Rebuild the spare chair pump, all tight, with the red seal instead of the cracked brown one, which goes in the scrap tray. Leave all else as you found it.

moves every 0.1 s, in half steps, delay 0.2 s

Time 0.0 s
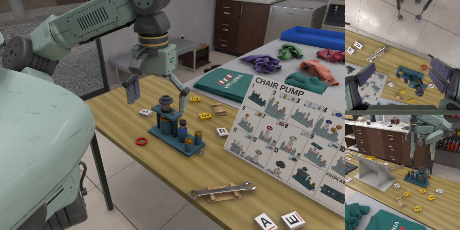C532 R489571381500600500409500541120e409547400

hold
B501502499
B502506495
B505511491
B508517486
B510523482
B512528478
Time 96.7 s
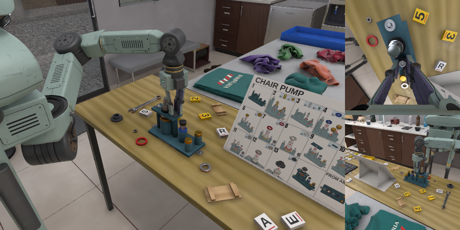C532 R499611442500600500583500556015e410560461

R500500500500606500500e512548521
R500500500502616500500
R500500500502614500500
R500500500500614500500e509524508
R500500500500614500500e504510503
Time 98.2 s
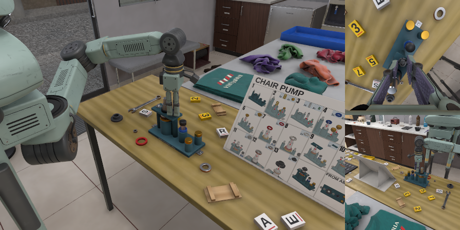C532 R498611442500600500464500407022e413569464

R500500500500438500500
R500500500500394500500
R500500500500388500500
R500500500500386500496e489460484
R500500500500386500500e495484493
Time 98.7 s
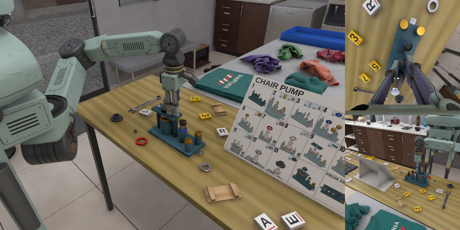C532 R498611442500600500466500406016e412565463

R500500502502386500500e500502500
R500500502500386500500e500500500
R500500502500384500500e500498500
R500500502500386500500e500496498
R500500502500388500500e506506501
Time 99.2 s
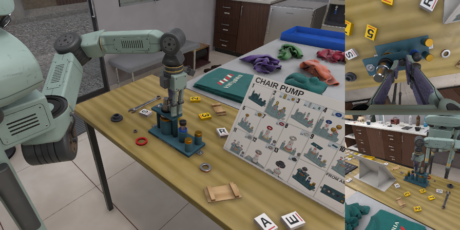C532 R498611442500600500564500423016e410561461

R500500502500386500500e500496498
R500500502500386502500e502498500
R500500502500386502500e499490496
R500500502500384500500e500502500
R500500502500394500500e498496498
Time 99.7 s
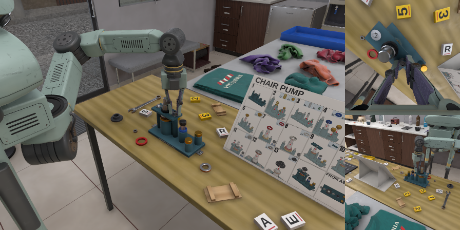C532 R498611442500600500599500516015e410561461

R500500502500432502500
hold
hold
hold
R498500502502546500510
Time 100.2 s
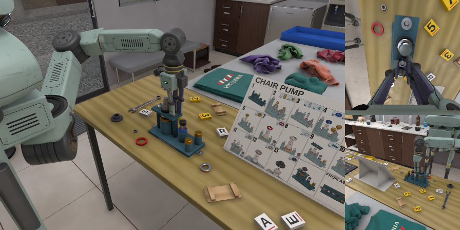C532 R498611442500600500563500578015e410559460

R498500502502592500506
R500500500500614500500
R502500500500614500500e515550519
R500500498500616500500
R500500500500614500500e503514505
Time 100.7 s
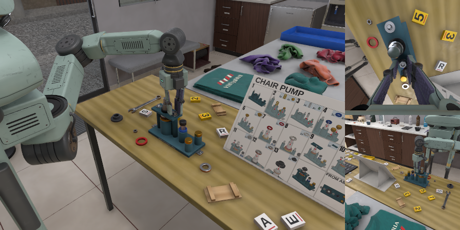C532 R498611442500600500589500545022e411564463

R500500500500616500500e500500500
R500500500500614500500e498494498
R500502500500614500500e500500500
R500500500500612500500e498496500
R500500500500616500500e500504502
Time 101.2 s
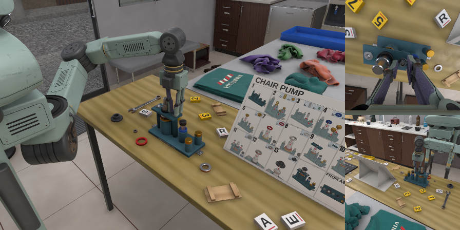C532 R498611442500600500584500445022e413570464

R500500500500612500500e498498500
R500500500500616500500e500502500
R500500500500616500500e498498500
R500500500500614500500e500500500
R500500500500598500491e496490497
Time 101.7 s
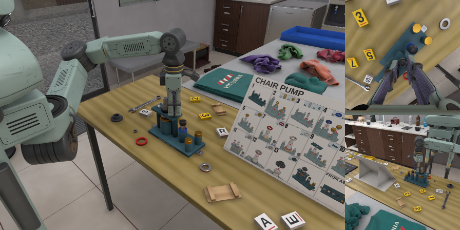C532 R498611442500600500495500400022e413569464

R500500500500520500500
R500500500500438500500
R500498500500394498500
R500498500500384500500e490466486
R500498500500384500500e496480491
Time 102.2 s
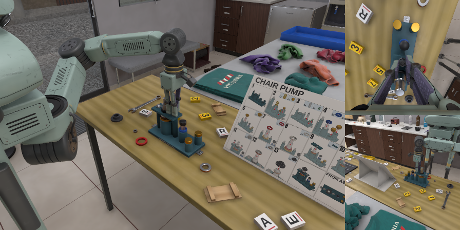C532 R498611442500600500439500421016e412565463

R500498500500384500500e502502500
R500498502500384500500e498496498
R500498502500386500500e500500500
R500498502502384500500e500498500
R500498502502386500500e502504502
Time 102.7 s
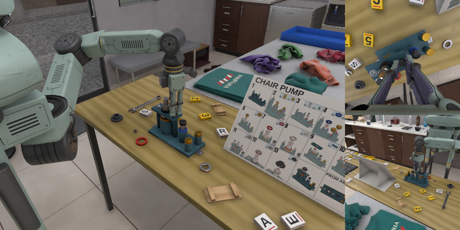C532 R498611442500600499547500412015e411561461

R500498502500386500500e498494498
R500498502500386500500e500498498
R500498502500384500500e502506502
R500498502500384500500e500500500
R500498502500386500500
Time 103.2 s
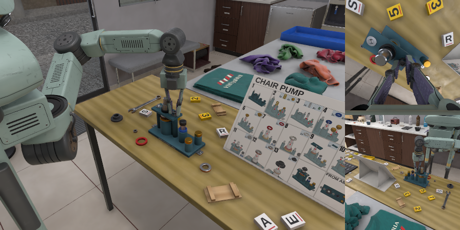C532 R498611442500600500600500495015e411561461

R498498502502402502506e496476489
R498500502502478502500
R498500502500562500500
R500500502500606500500e512550521
R500500500500612500500
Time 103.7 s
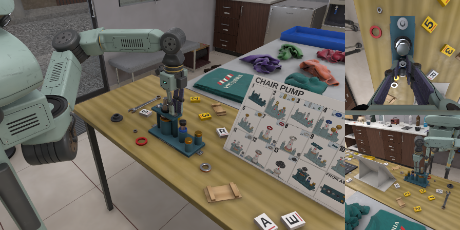C532 R498611442500600500574500567020e410559460

R500500500500614500500
R500500500502614500500e505512505
R500502500502614500500e502500500
R500500500500614500500e498492498
R500500500500614500500e500502500
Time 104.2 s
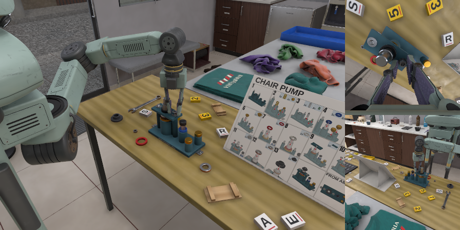C532 R498611442500600500597500474022e413569464

R500500500500616500500e498498500
R500500498500616500500e502502500
R500500500500614500500e498496500
R500500500500616500500
R500500500500614500500e500500500
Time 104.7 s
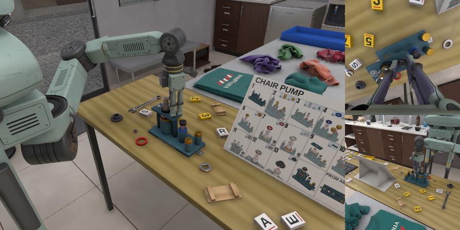C532 R498611442500600500537500407022e413569464

R500500500500614500500e500502500
R500500500500600500491e494490497
R500500500500522500500e490470490
R500500500500438500500
R500498500500394500500
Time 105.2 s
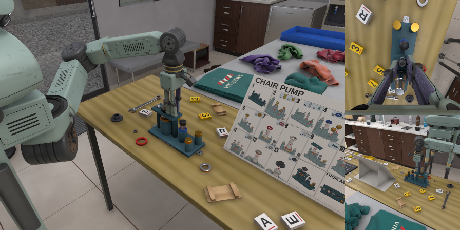C532 R498611442500600500433500426021e413569464

R500498500500388500500e494478491
R500498500500384500500e495484493
R500498500500386500500e500498500
R500498502500384500500e500498500
R500498502500384500500e500504502
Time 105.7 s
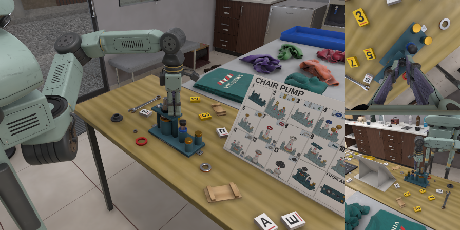C532 R498611442500600500507500400015e411561461

R500498502500384500500e498496498
R500498502502384500500e500498498
R500498502502386500500e502502500
R500498502500386500500e500500500
R500498502500386500500e500498500
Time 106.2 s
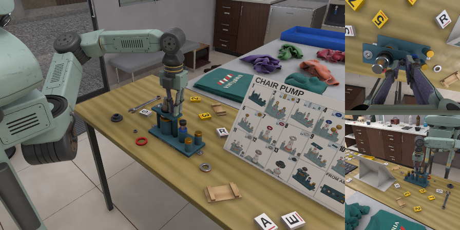C532 R498611442500600499585500447015e410561461

R500498502500384500500e499492496
R500498502500384502500e495484493
R498498502500392502500e499492496
R498498502502432500500
R498498502502474500500
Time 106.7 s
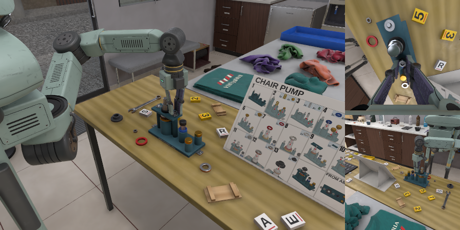C532 R499611442501600500589500546015e410560461

hold
R498498502500500502500
hold
R498498502502508500506e503508505
R498500502502546500500
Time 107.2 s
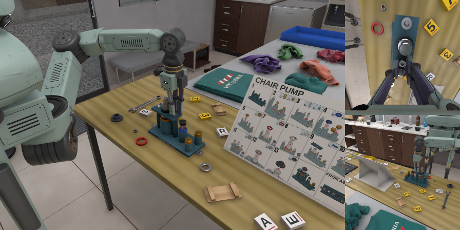C532 R499611442501600500563500578015e410559460

R498500502500590500500
R500502500500610500500
R502500500500616500500
R500500500502614500500e509518506
R500500500502612500500
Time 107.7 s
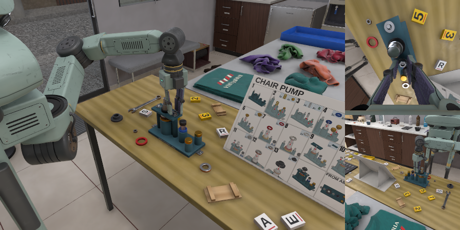C532 R498611442501600500594500535022e411566463

R500500500500614500500e502506502
R500500500500614500500e502502500
R500500500500616500500e498494498
R500500500500616500500e502500500
R500500500500614500500e500498500
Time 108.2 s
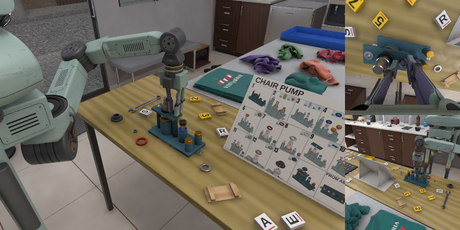C532 R498611442500600500578500438022e413570464

R500500500500614500500e500500500
R500500500500616500500e496498499
R500500500500616500500e500500500
R500500500500612500500e498498500
R500500500500598500491e498498500
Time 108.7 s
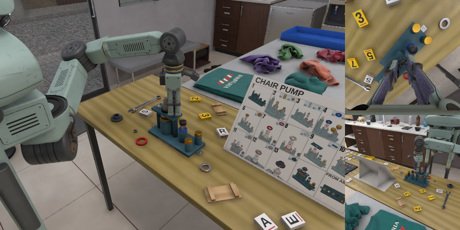C532 R498611442500600500494500400022e413569464

R500500500500520500500
R500500500500438500500
R500500500500394500500
R500500500500386500500
R500500500500386500500e494478491
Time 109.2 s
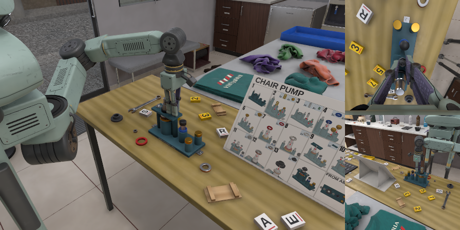C532 R498611442500600500440500420016e412566463

R500500500500384500500e499490496
R500500502500384500500e500500500
R500500502500388500500e502506502
R500500502500386500500e504500499
R500500502500386500500e502498498
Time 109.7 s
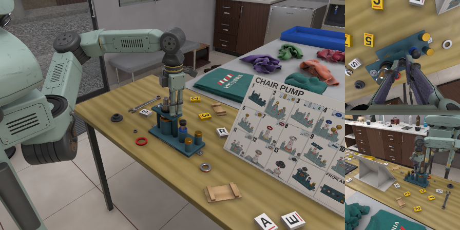C532 R498611442500600500538500407015e410560461

R500500502500386500500e500496498
R500500502500386500500e502504502
R500500502500386502500e502502500
R500500502500386502500e504504501
R500500502502386502500e499486494
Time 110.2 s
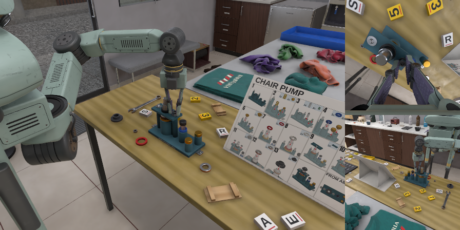C532 R498610442501600500600499496015e410561461

R500500502502402500506
R498500502502478500500
R498498502500562500500
R500500500500606500500e512550523
R502500500500612500500
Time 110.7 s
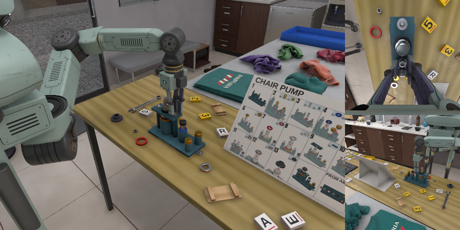C532 R498610442500600500574500568021e410558460

R502500500500612500500
R500500500500614500500e509524508
R500500500500614500500e504510503
R500500500502616500500e500500500
R500500500502612500500e500500500
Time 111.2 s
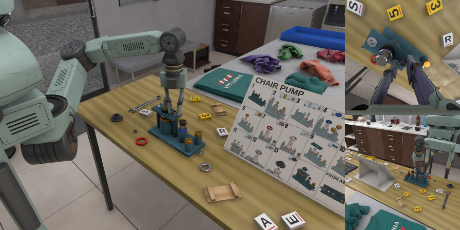C532 R498610442500600500597500475021e413569464

R500500500500614500500e498498500
R500500500500614500500e500500500
R500500500500614500500e498498500
R500502500500614500500e500500500
R500500500500616500500e498498500
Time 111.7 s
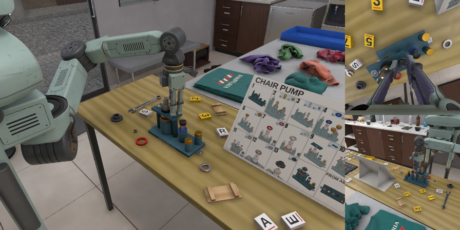C532 R498610442500600500526500403021e413569464

R500500500500616500500e500504502
R500500500500598500491e500500500
R500500500500522500500
R500500500500438500500
R500498500500392500500
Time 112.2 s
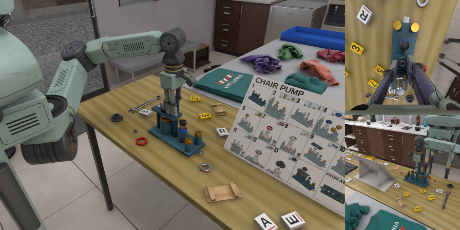C532 R498610442500600500438500421021e413569464

R500498500500384500500
R500498500500386500500e494478491
R500498502500388500500e500500500
R500498502500386500500e500500500
R500498502500384500500e500500500
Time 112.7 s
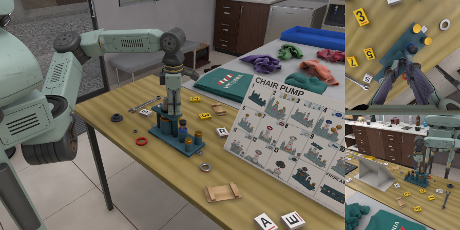C532 R498610442500600500508500400016e410560461

R500498502500384500500e500496498
R500500500500386500500e502504502
R500500500500386500500e500496498
R500500500500386502500e500500500
R500500502500384502500e500496498
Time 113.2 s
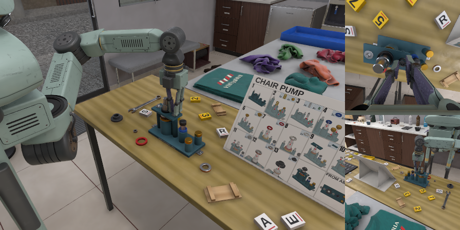C532 R498610442500600500590500456015e410561461

R500500502500388500500e500504502
R500500502500384500500
R500500500500392500500e493468484
R500500500500432500500
R500500500500476500500
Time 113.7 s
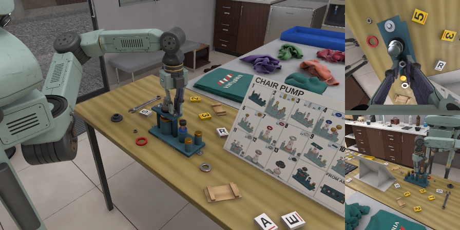C532 R498610442500600500583500555015e410559460

hold
hold
R500500502500546500510
R500500500500592500506
R500502500500612500500e512550523
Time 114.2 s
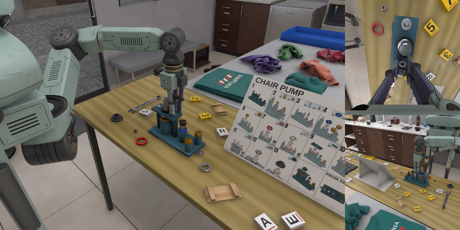C532 R498610442500600500563500578015e410556459

R500502500502614500500
R500500500502614500500
R500500500500616500500e508528510
R500500500500616500500e503518507
R500500500500614500500e500504502
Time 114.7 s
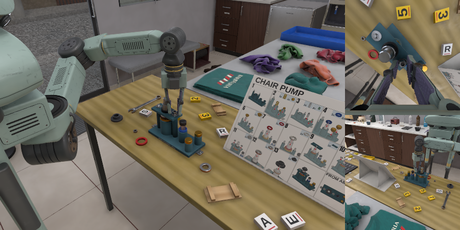C532 R498610442500600500600500495022e412567464

R500500500500616500500e500500500
R500500500500612500500e498494498
R500500500500616500500e500500500
R498500500500614500500e498498500
R500500500500614500500e500500500
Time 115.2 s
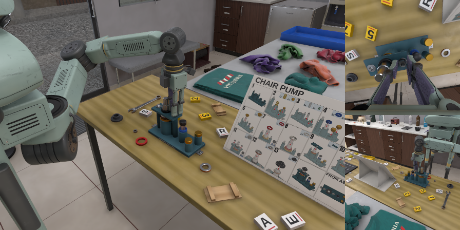C532 R498610442500600500545500411022e413569464

R500500500500614500500e498498500
R500500500500612500500e500504502
R500500500500598500491e500500500
R500500500500522500500
R500500500500436500500
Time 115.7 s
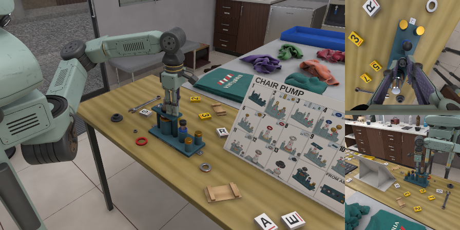C532 R498610442500600500446500416022e413569464

R500500500500394500500
R500500500500386500500
R500500500500388500496e494478491
R500498500500384500500e498500500
R500500500500388500500e500502502
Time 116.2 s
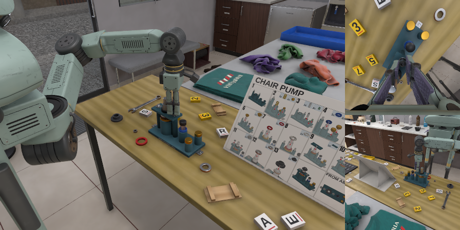C532 R498610442500600500486500401016e411561461

R500500500500384500500e501508504
R500500500500384500500e498496498
R500500500500384500500e500500500
R500498500500386500500e500498500
R500500500500384500500e502504502
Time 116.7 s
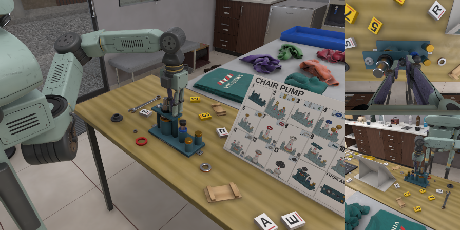C532 R498610442500600500572500431016e411561461

R500500500500388500500e498496498
R500498500500388500500e500498498
R498498500500386500500
R500498502500392500500e496480491
R500496502500432500500e502500500
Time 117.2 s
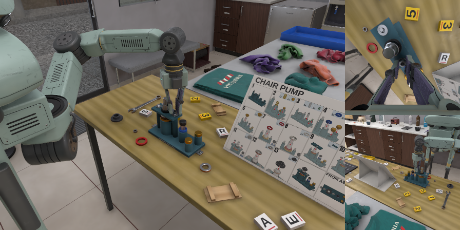C532 R498610442500600500593500537015e410560461

R500496500e505516507
R500498500500496500500e503514507
Re502504502
hold
hold
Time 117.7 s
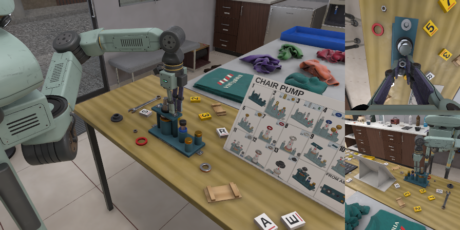C532 R498609442500600500563500578015e410560461

R500486500
R500472500
R501468496500504500500
R501472492500510500500
R506486481500520500500
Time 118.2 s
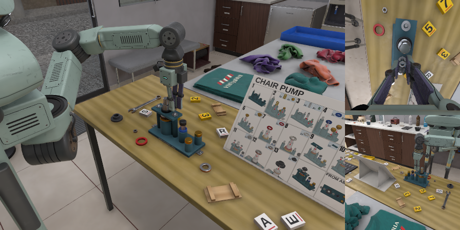C532 R498606442500600501563499578015e410559460

R508502471500530500500
R509516463500538502500
R509522461500540502500
R509524461498540500500
R509524463498540500500
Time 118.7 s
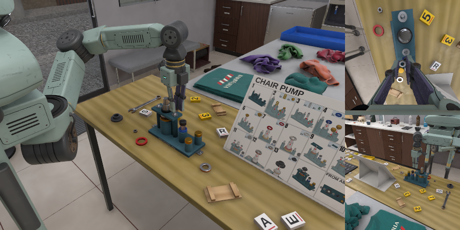C532 R500604437500600500578500563015e414559460

R509524463500540500500e524526511
R509524463500538500500
R509524463500538500500
R507524463500538500500
R509526461500540498500
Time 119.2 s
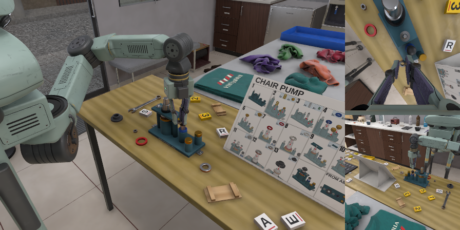C532 R502611426500600500596500528015e421564463

R509526461498540500500
R509524463498538500500
R509524465500538500500
R509526465500538500500
R509528463500538500500e534526502
